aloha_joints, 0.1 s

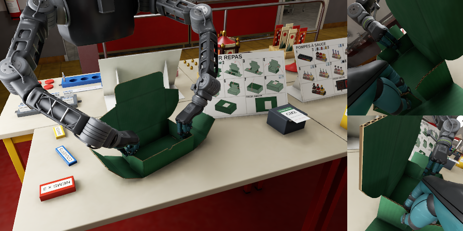R joints 55 40 -73 64 115 -73 -76, 519 -204 859, -25 8 -96, 1 100 8, 0, tips 10 42 123, 18 54 126, 1 54 125, -10 36 65. L joints 80 20 -119 64 -36 38 99, 566 36 851, 1 -4 -100, 2 100 -4, 0, tips 14 -39 124, 24 -51 126, 3 -52 123, -10 -41 58. Torso joints 422. Base. Camera 1238 -548 1474, -67 53 -51, 63 77 -3
[1.404, 0.353, -2.073, 1.120, -0.626, 0.662, 1.729, 0.00, 0.014, -0.039, 0.124, 0.024, -0.051, 0.126, 0.003, -0.052, 0.123, -0.010, -0.041, 0.058, 0.961, 0.690, -1.278, 1.119, 2.003, -1.271, -1.321, 0.00, 0.010, 0.042, 0.123, 0.018, 0.054, 0.126, 0.001, 0.054, 0.125, -0.010, 0.036, 0.065, 0.422, 0.000, 0.000, 0.000]

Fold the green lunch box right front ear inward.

[1.392, 0.347, -2.072, 1.102, -0.623, 0.671, 1.724, 0.01, 0.020, -0.073, 0.107, 0.018, -0.031, 0.116, 0.005, -0.041, 0.118, -0.010, -0.042, 0.057, 0.958, 0.692, -1.279, 1.122, 2.000, -1.269, -1.323, 0.00, 0.011, 0.072, 0.108, 0.019, 0.037, 0.119, 0.005, 0.039, 0.118, -0.010, 0.036, 0.065, 0.421, 0.000, 0.000, 0.000]
